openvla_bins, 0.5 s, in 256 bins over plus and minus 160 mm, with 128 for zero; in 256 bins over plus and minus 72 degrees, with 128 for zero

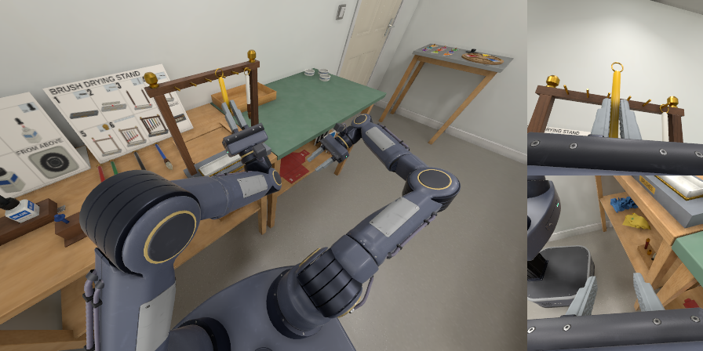R 206 -47 716, -74 62 26, -40 -72 57, 50. L -91 -181 464, -43 -90 -8, 84 -43 31, 11. Base. Camera 1381, 0 -66 -75

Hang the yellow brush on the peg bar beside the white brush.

128 128 128 128 128 128 115 152 97 185 135 124 137 0 128 128 128
